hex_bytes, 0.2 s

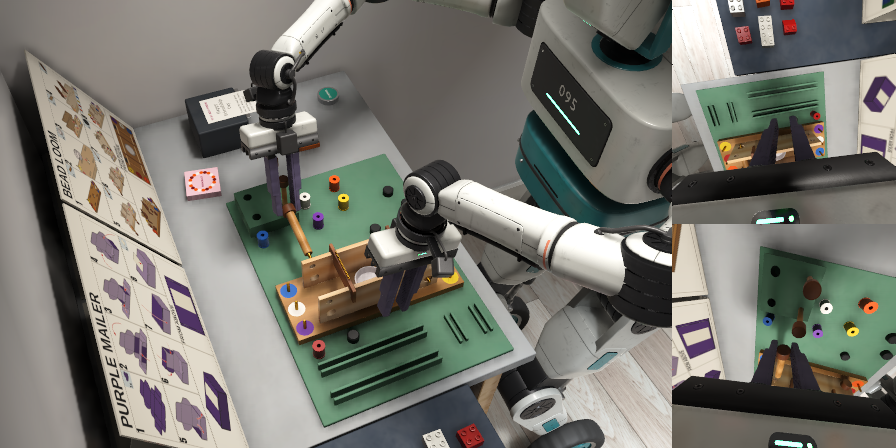R -92 1008 863, 5 94 -35, 89 11 44, 25. L 91 957 616, -14 99 -6, -91 -15 -39, 22. Base. Camera 1114, 0 78 63, 100 0 0

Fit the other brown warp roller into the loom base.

8368309417D875C892E6E800800800800800800D44800800800
